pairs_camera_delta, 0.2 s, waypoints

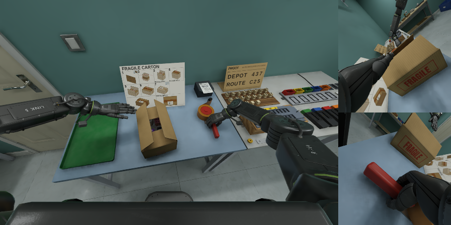R 283 91 774, 0 61 79, -100 5 -3, 24, tips 13 21 104, 18 58 106, 3 56 105, -10 56 102, -23 58 92. L -245 36 601, 19 56 81, -92 38 -4, 25, tips 47 -87 63, 22 -120 81, 4 -129 86, -14 -122 82, -33 -103 72. Base. Head 0 52. Camera 1530, 0 -61 -79

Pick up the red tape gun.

R: position x=+1 y=+1 z=+1 rotation rx=+0.0 ry=+0.1 rz=-0.1 grip=-9 thumb thumb_x=+0 thumb_y=+4 thumb_z=+0 index index_x=+0 index_y=-8 index_z=-1 middle middle_x=+0 middle_y=-5 middle_z=+0 ring ring_x=+0 ring_y=-3 ring_z=+0 little little_x=+0 little_y=-5 little_z=+0 | L: position x=+0 y=+0 z=+0 rotation rx=-0.1 ry=+0.0 rz=+0.0 grip=-1 thumb thumb_x=+0 thumb_y=+0 thumb_z=+0 index index_x=+0 index_y=+0 index_z=+0 middle middle_x=+0 middle_y=-2 middle_z=-2 ring ring_x=+0 ring_y=+0 ring_z=+0 little little_x=+0 little_y=+0 little_z=+0 | base forward=+0 left=+0 turn_left=+0.0 | head pan=+0.1 tilt=+0.0
